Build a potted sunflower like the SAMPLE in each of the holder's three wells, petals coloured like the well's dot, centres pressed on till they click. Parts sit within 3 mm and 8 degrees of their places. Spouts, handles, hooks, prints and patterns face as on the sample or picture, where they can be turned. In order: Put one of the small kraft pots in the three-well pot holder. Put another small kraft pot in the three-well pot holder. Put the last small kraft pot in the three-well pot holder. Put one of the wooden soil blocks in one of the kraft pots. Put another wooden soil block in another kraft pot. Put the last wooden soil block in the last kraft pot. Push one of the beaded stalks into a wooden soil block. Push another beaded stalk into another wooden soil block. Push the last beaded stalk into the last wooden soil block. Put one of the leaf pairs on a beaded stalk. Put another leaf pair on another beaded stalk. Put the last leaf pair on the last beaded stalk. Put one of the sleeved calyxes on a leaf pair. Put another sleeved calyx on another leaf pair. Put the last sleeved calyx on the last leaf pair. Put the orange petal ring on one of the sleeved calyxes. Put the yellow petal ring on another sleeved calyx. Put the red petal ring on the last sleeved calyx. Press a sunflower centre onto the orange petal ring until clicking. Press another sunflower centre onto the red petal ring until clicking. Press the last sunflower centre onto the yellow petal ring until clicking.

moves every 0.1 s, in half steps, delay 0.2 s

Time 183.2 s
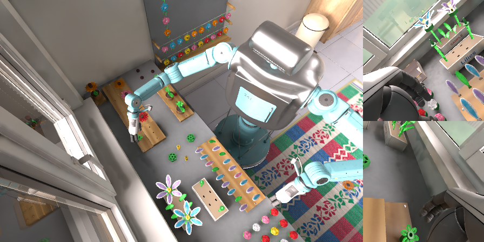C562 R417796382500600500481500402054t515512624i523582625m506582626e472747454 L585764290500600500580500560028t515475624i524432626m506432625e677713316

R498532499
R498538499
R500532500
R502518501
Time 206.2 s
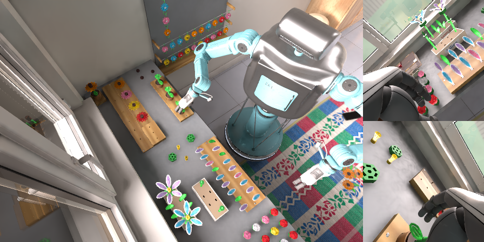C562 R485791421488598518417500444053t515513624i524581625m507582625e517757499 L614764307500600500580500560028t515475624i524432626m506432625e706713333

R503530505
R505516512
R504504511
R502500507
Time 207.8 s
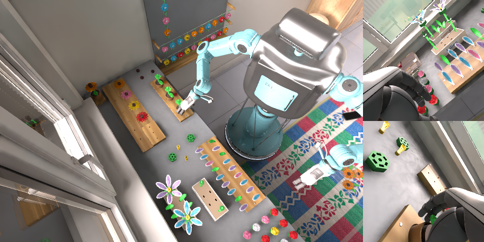C562 R486799424488598518417500444054t515512624i524581625m506582625e519757502 L614764307500600500580500560028t515475624i524432626m506432625e706713333

R500500500
R501500496
R499498492
R498496490
R496492489m500501500
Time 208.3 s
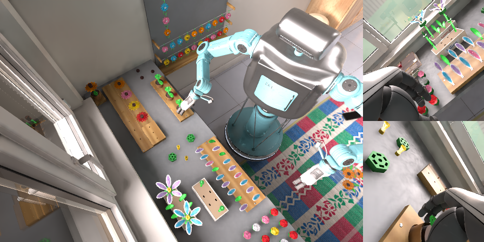C562 R486798423488598518417500444053t515512624i524581625m506580625e519757501 L614764307500600500580500560028t515475624i524432626m506432625e706713333

R496488486
R496480489
R497470495
R497466497
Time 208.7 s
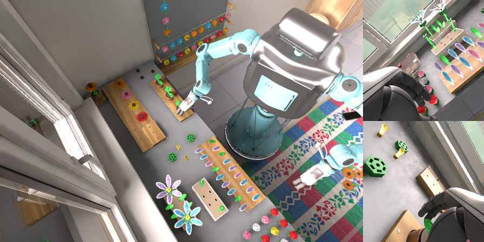C562 R485796421488598518417500444054t515512624i524581625m506581625e518758499 L614764307500600500580500560028t515475624i524432626m506432625e706713333

R498470499
R500478500
R500488500
hold
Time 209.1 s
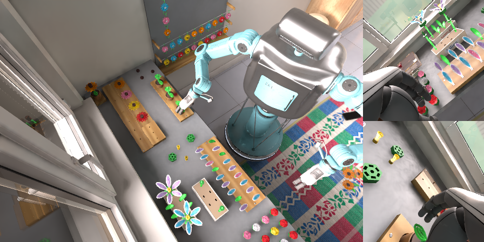C562 R485790421488598518417500444054t515512624i524581625m506581625e516757498 L614764307500600500580500560028t515475624i524432626m506432625e706713333

hold
R500500500
hold
R500498500t500501500i500499500m500499500
R500482500t500505500i500495500m500495500
R500458500
R499428502t500505500i500495500m500495500e474476491
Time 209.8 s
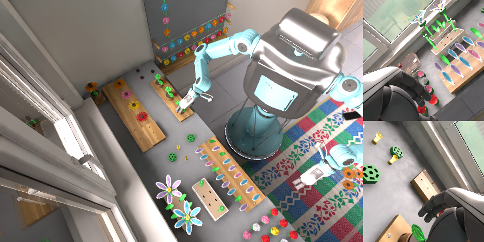C562 R485789420488598518417500444053t515513624i524580625m506581625e515756497 L614764307500600500580500560028t515475624i524432626m506432625e706713333

R496406505t500504500i500496500m500496500
R482400519t500502500i499499500m500499500
R465410536498504499500t500499500m500499500e472450518
R447434557496508499500t500501500i500499500m500499500e485434555
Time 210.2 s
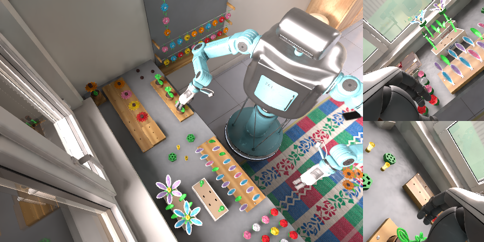C562 R484772421488598518417500444040t515519624i524574625m506574625e509750495 L614764307500600500580500561028t515475624i524432626m506432625e706713333

R434462572494514498500t500505499i500497500m500497499
R426486579493518496500t500501500i500501500m501500500
R423504582491520498500t500501500i500501500m500501500
R422512583493522499500t500499500i500501500m500501500
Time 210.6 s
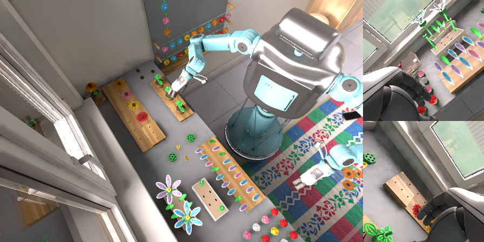C562 R472760434491598515413500450037t515521624i524572625m506573625e510742506 L614764307500600500580500560028t515475624i524432626m506432625e706713333

R424516585493524499500
R424518585491524498500
R424518585491524498500
R423516582491524498500
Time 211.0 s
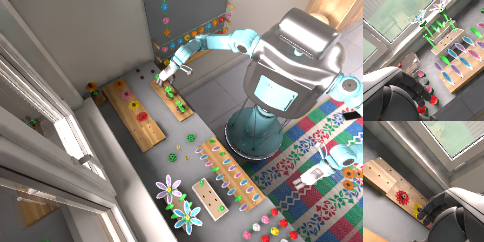C562 R456763451495599510406499465038t515520624i524574625m506574625e517747511 L614764307500600500580500560028t515475624i524432626m506432625e706713333

R423518582491524498500
R423520582493522499500
R425522580493520499500
R426528579496516499500
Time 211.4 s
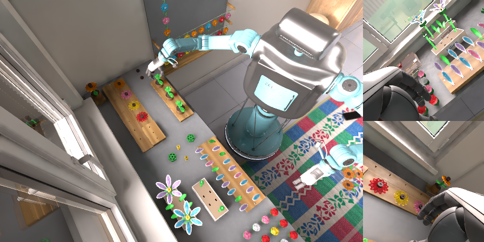C562 R440767469499600503402500481039t515520624i524574625m506574625e518748511 L614764307500600500580500560028t515475624i524432626m506432625e706713333

R427538577497512500500
R436556567499508502500
R448572556
R465574536
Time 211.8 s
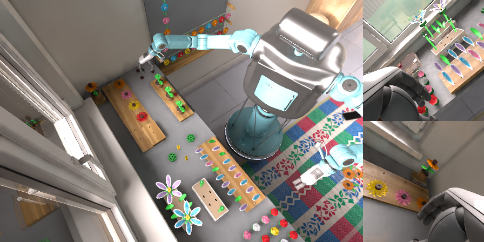C562 R425774486501600500400501492039t515520624i524574625m506574625e514745509 L614764307500600500580500560028t515475624i524432626m506432625e706713333

R483564517
R495542503
hold
R498504499
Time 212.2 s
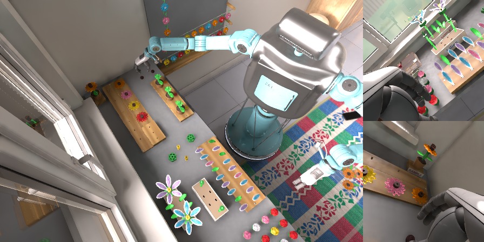C562 R419788492501600500400501492039t515520624i524574625m506574625e513747506 L614764307500600500580500560028t515475624i524432626m506432625e706713333

hold
hold
B504497500
B512489500
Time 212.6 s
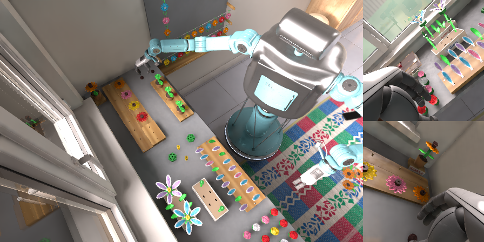C562 R418789492500600500400500492039t515520624i524574625m506574625e513747506 L614764307500600500580500560028t515475624i524432626m506432625e706713333

B523479500
B533470500
B539464500
B542461500
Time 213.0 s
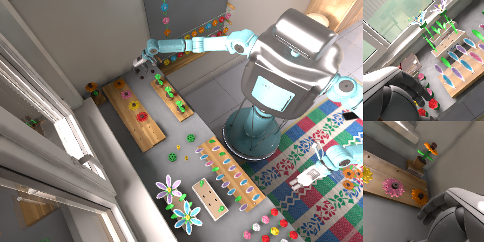C562 R410789491500600500400500492039t515520624i524574625m506574625e501747504 L606764305500600500580500560028t515475624i524432626m506432625e694713331

B542461500
B540464500
B534470500
B525478500
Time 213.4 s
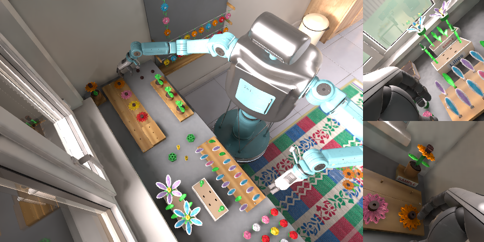C562 R385790487500600500400500492039t515520624i524574625m506574625e477747500 L580764302500600500580500560028t515475624i524432626m506432625e669713327

B514487500
hold
hold
hold
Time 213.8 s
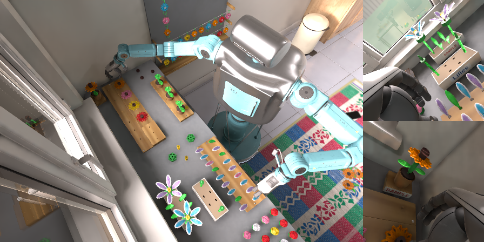C562 R372790485500600500400500492039t515520624i524574625m506574625e467747499 L567764299500600500580500560028t515475624i524432626m506432625e660713325

R500500500
hold
hold
hold
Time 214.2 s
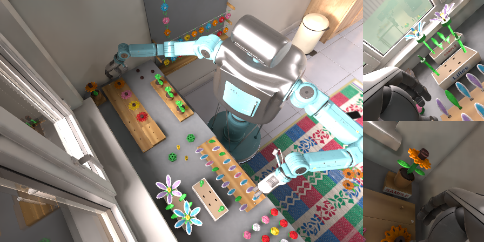C562 R373789485500600500400500492039t515520624i524574625m506574625e468747499 L568764299500600500580500560028t515475624i524432626m506432625e660713325

hold
R497520503
R498538506
R499544504
R500540503
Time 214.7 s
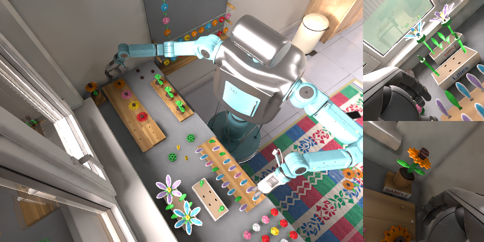C562 R372792485500600500400500492039t515520624i524574625m506574625e467748498 L568764299500600500580500560028t515475624i524432626m506432625e660713325

R499526502
hold
R500500500
hold
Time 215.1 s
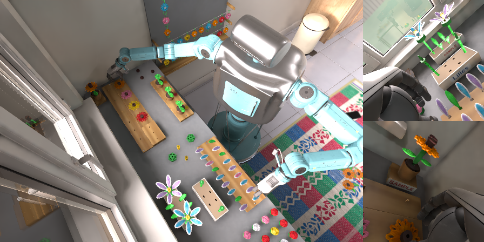C562 R372799486500600500400500492039t515520624i524574625m506574625e468749496 L568764299500600500580500560028t515475624i524432626m506432625e660713325

R501502498t500502500i500498500m500498500
R504518498i500499500m500500501
R507532498t500505500i500498500m500498500
R506538500500502500500t500503500i500497500m500497500
R500532500t500503500i500498500m500498500
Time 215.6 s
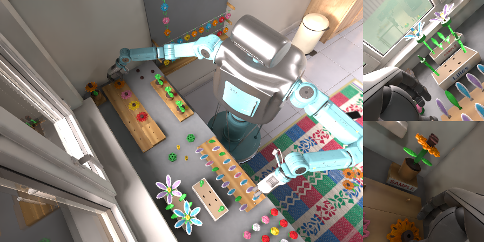C562 R373801486500600500400500492036t515522624i524573625m506573625e468751496 L568764299500600500580500560028t515475624i524432626m506432625e660713325

R500520500t500500501m500498500
Rt500501500
Rt500504499i500497500m500497499
Rt500499500i500499500m500499500
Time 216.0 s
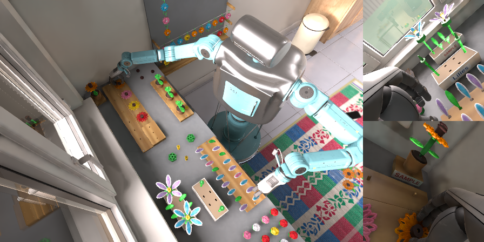C562 R373807485500600500400500493031t515525625i524570625m506570625e468752495 L568764299500600500580500560028t515475624i524432626m506432625e660713325

hold
Rt500501500i500498500m500498500
Rt500504500i500496500m500496500
Rm500496500
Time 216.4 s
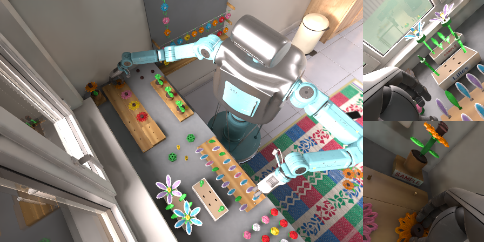C562 R373807485500600500400500493029t515525624i524569625m506569625e468752495 L568764299500600500580500560028t515475624i524432626m506432625e660713325

Rt500504500i500496500m500496500
Rt500504500i500496500m500496500
Ri500496500m500496500
Rt500504500i500495500m500496500
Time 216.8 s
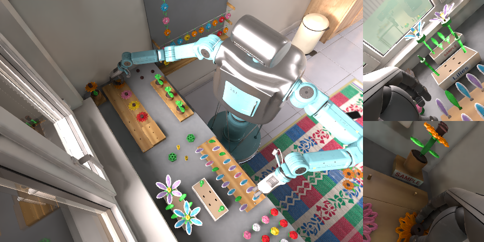C562 R373807485500600500400500493019t516529624i524564625m506564625e469752495 L568764299500600500580500560028t515475624i524432626m506432625e660713325

Rt500501500i500499500m500500499
Rt500505498i500498499m500499499
Rt500508498i499497499m500498499
Ri499497499m500497499
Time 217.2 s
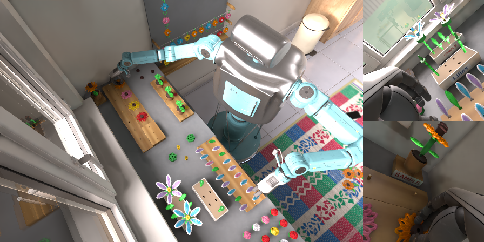C562 R373807485500600500400500493016t516531624i524562626m506562625e468752495 L568764299500600500580500560028t515475624i524432626m506432625e660713325

Ri499496499m500496499
Rt501507498
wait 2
R500498500
R500496500
